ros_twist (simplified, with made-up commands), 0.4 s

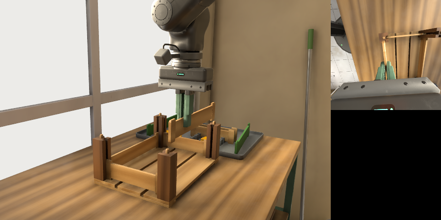R 460 207 168, 0 0 -100, 78 62 0, 5. Base. Camera -106 479 331, 91 -36 -22, -37 -93 2

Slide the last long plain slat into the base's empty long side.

twist: {linear: {x: 0.002, y: 0.000, z: -0.044}, angular: {x: -0.08, y: -0.06, z: 0.00}}
gripper: {position: 0.000}
cmd_vel: {linear: {x: 0.000, y: 0.000}, angular: {z: 0.000}}
